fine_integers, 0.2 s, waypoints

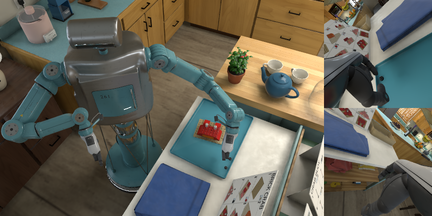R 352 -122 983, 0 0 -100, 99 16 0, 54, tips 15 0 124, 16 95 125, 6 43 74. L 427 489 884, 1 0 -100, -91 42 -1, 15, tips 17 -26 106, 17 -68 108, 6 -44 74. Base. Camera 1050 115 2130, -62 8 -78, 19 98 -6
35185,-12228,98315,20376,23882,56,5430,1526,-33,12408,1562,9453,12503,615,4340,7437,42672,48901,88411,-16820,26402,-143,1530,1696,-2562,10641,1720,-6792,10796,642,-4393,7445,0,0,0

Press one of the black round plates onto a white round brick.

35205,-12213,98290,20383,23896,52,5496,1530,-54,12405,1562,9502,12497,617,4343,7422,46637,48681,87811,-14330,27822,-292,1502,1693,-2583,10634,1722,-6752,10798,642,-4397,7459,0,1,4
